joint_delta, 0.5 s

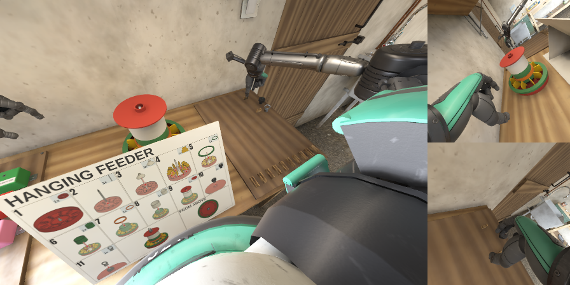R joints 91 74 -100 90 50 -72 88, 519 -519 117, 2 -2 -100, 48 -87 3, 47, tips 15 16 124, 23 78 125, 7 78 126, -10 40 66, -21 39 59. L joints 79 55 -68 70 131 -74 -71, 554 233 238, 7 -32 -95, -17 93 -33, 39, tips 15 -10 125, 15 -84 126, 6 -44 75, -10 -40 66, -22 -39 60. Torso joints 318. Base. Head -31 50. Camera 89 -40 516, 50 -33 -80, -52 -85 3

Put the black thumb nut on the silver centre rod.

R440408521239541458600499t500501500i500500500m500500500r500500500l500500500 L500500500500500500500499t500500500i500500500m500500499r500500500l500500500 B500500500
